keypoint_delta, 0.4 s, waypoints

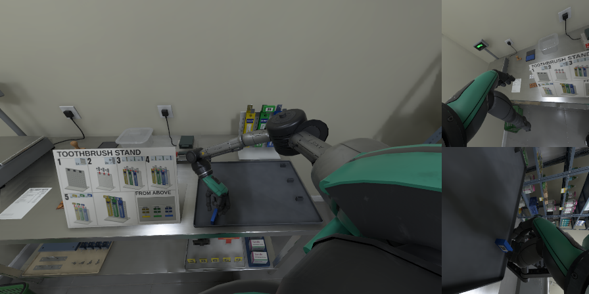R -20 550 296, -16 82 -55, 96 0 -28, 29, tips 15 25 124, 23 69 125, 6 69 125, -10 40 66, -22 39 60. L -487 117 152, 0 100 0, 52 0 -85, 96, tips 15 12 123, 21 -106 124, 4 -106 125, -13 -107 122, -28 -104 102. Base. Head -31 39. Camera 602, 0 63 78, 100 0 0

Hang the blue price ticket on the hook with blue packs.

R498524493493500503502501500t500501500i500499500m500500500r500500500l500500500 L500500500 B500500500
